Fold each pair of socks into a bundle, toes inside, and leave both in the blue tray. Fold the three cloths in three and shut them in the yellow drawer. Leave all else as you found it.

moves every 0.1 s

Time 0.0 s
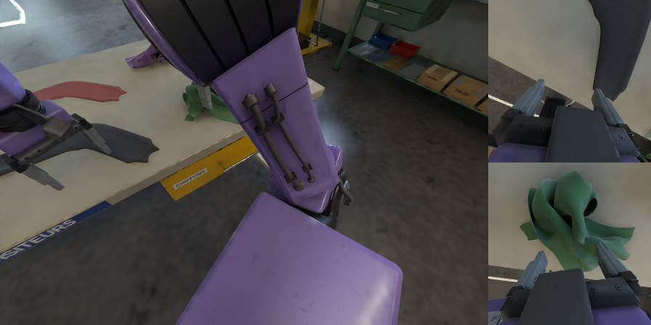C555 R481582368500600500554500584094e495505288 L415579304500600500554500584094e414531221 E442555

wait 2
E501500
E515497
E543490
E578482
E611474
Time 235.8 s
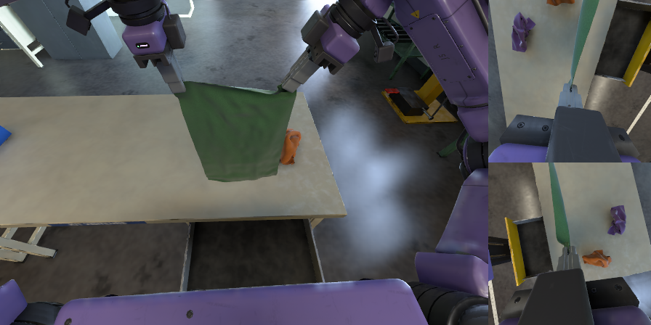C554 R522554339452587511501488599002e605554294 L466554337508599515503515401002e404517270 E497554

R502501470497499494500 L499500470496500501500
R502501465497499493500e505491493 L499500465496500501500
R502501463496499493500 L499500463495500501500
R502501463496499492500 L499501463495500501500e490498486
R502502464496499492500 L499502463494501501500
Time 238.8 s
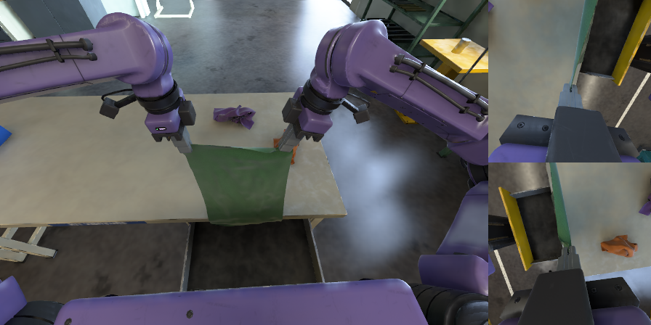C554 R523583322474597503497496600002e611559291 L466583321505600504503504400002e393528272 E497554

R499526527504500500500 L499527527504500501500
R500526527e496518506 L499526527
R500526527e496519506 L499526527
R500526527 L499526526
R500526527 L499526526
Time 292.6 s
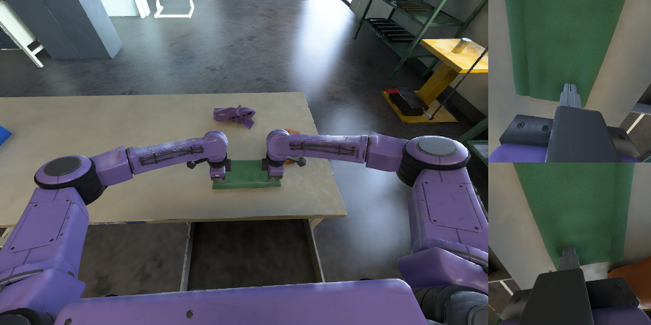C554 R527660345500600500497500600000e593574304 L477660344499600500502500400000e409583299 E497554

R500506500
R500505500
R500504500 L500503500
R500503500
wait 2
R500503499
R501503496 L501503496
R501503491 L501503491
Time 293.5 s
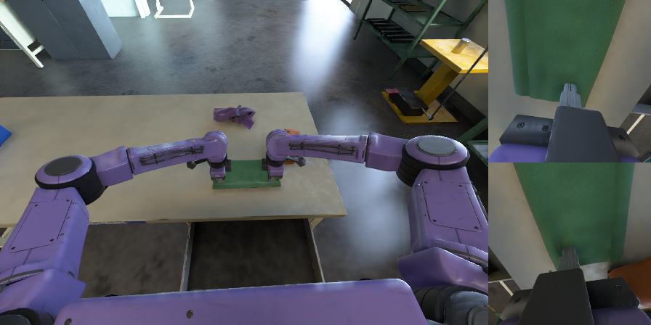C554 R527660345500600500497500600000e593574305 L477660344499600500502500400000e409583299 E497554

R501503483 L501503483
R502503476 L502503477
R502503472 L502503472
R503503470 L502502470
R503503470 L502502470
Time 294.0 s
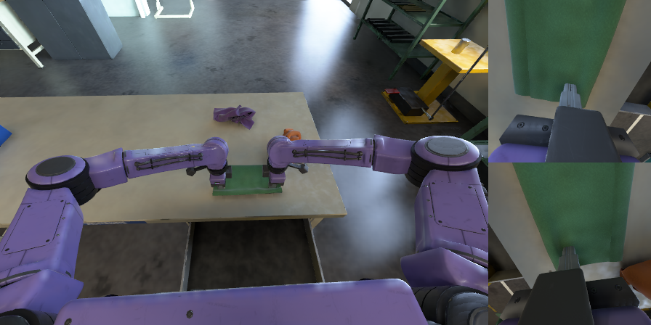C554 R527660337500600500498500600000e597573303 L477660336500600501502501400000e406582298 E497554

R503503470 L502503470
R503503469 L502503470
R503503469 L502503469
R503503469 L502503469
R503503469 L502503469
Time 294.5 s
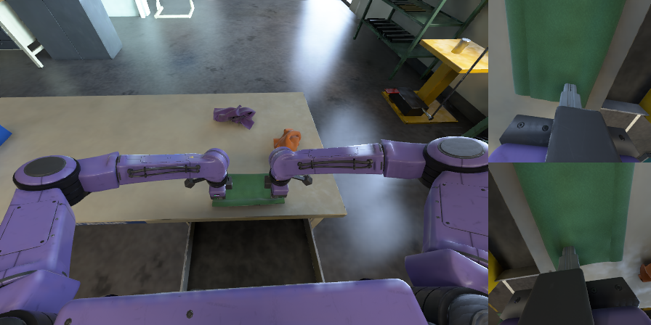C554 R528660326500600500498500600000e601571301 L478660325500600501502501400000e403580297 E497554

R503503469 L502502470
R503503470 L502502470
R503503471 L502502471
R502503473 L502503473
R502502478 L502503478
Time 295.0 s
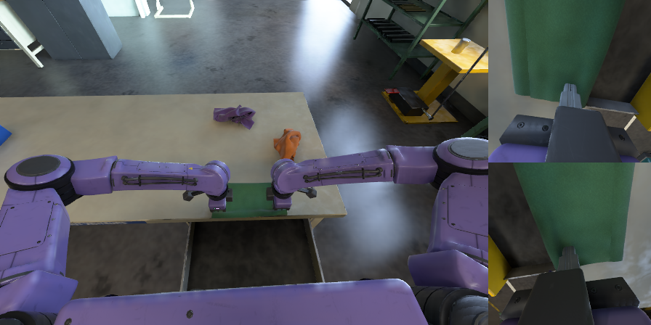C554 R529660315500600500497500600000e603570299 L479660314500600501502501400000e402578296 E497554

R501503482 L501502482
R501503488
hold
hold
L500502498
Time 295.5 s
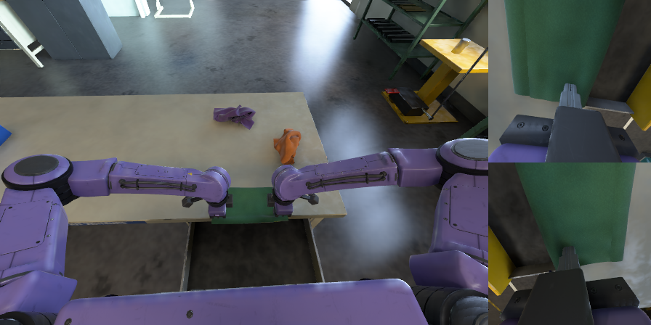C554 R529660311500600500498500600000e604569298 L479660310500600500502500400000e401578296 E497554

hold
hold
R500494501504500500500 L500493500503500500500
R500486503508500501500 L500485502508500500500
R500481507515500501500 L501481506515500500500e495491498
R500482510521500501500e507495494 L501482509521499500500
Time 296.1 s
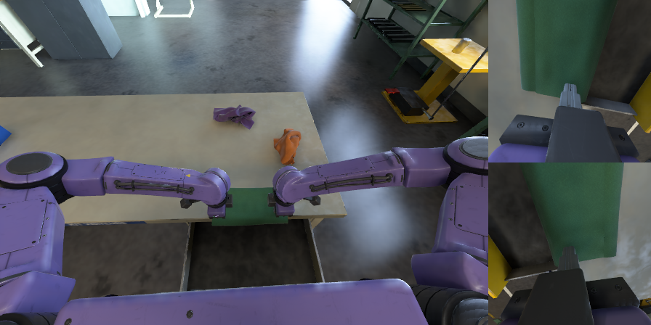C554 R529657311500600507497493600000e605567297 L479657310500600507502507400000e401576295 E497554

R500486512525500501500e506499495 L501487512525499500500
R500490512525500501500e506503496 L501491513525500500500
R500494510519500501500 L501494510519500500500
hold
hold
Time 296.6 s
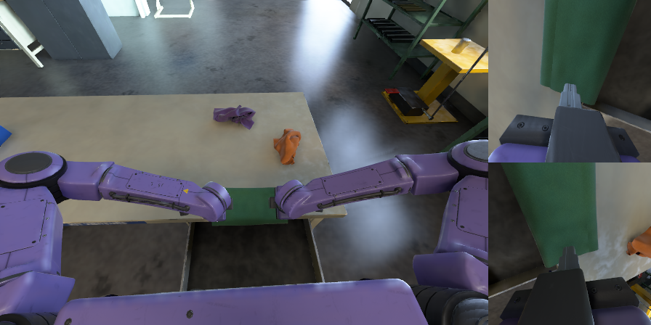C554 R529654316499594534498466594000e607568295 L480653314499594533503533406000e400575295 E497554

L500499501502500500500
hold
hold
R500499500504500500540 L500500501504500501540
R500498501508500500540 L500499502508500501540
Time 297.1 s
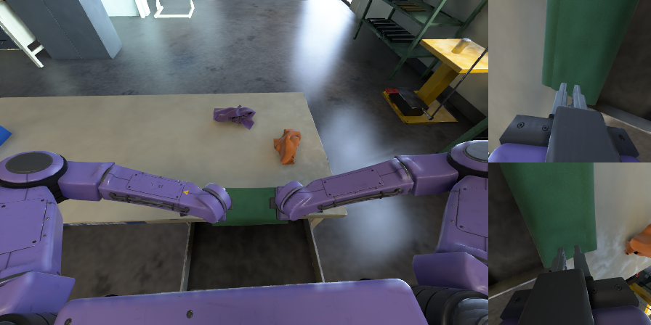C554 R530653316499593536498464593034e607568295 L480653314499593537503537407029e400575295 E497554

R500497502515500500533 L500497503515500501538
R500495503520500500500 L500496504520500501500
R500495503524500500500 L500496504523501501500e508508504
R499495502525500500500 L500496503525501501500e511514504
R499496501526500500500 L500496501526500500500
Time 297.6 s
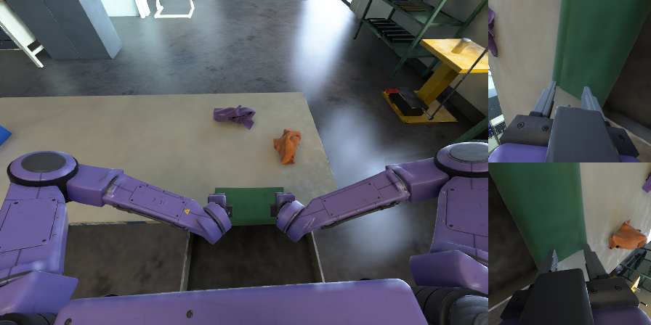C554 R530652317499580560498440580052e605571297 L479652316498580560501560420051e403577297 E497554

R499497498526500501500e491527506 L500497498526500500500
R500497494526499501500 L500497493526500500500
R500497489526500501500 L501497488526500501500
R500497482526500501500 L501497482526500501500
R500498476526500501500 L502498476526500501500
